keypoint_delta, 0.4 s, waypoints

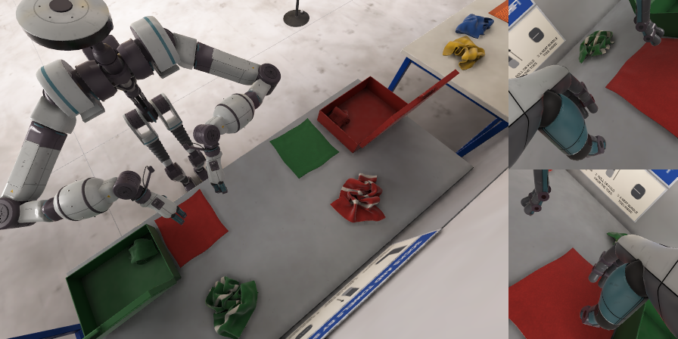R -419 1020 280, 0 100 0, 82 0 -57, 46, tips 21 25 153, 30 91 155, 6 91 154. L -232 1018 417, 1 100 0, -28 0 96, 45, tips 21 -26 153, 30 -90 154, 6 -91 155. Base. Camera 1988, -6 90 42, 100 7 0

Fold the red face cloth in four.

R500500500497500503504500498t500500500i500500500m500500500 L500500500499500505502500496t500500500i500500500m500500500 B474441500
